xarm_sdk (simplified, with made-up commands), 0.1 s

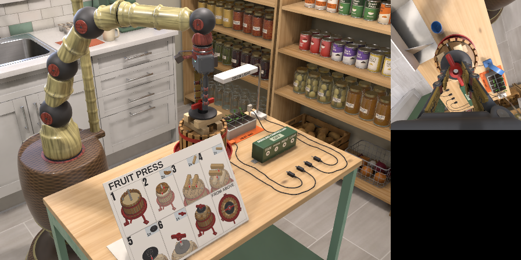R 598 300 313, 1 0 -100, -90 44 -1, 32. Base. Camera 1558 -581 948, -65 57 -50, 66 75 -1
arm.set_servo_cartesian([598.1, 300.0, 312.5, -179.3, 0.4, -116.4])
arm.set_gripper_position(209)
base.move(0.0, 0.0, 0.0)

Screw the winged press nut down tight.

arm.set_servo_cartesian([595.8, 300.3, 313.1, -179.7, 0.4, -116.8])
arm.set_gripper_position(320)
base.move(-0.1, 0.0, 0.0)
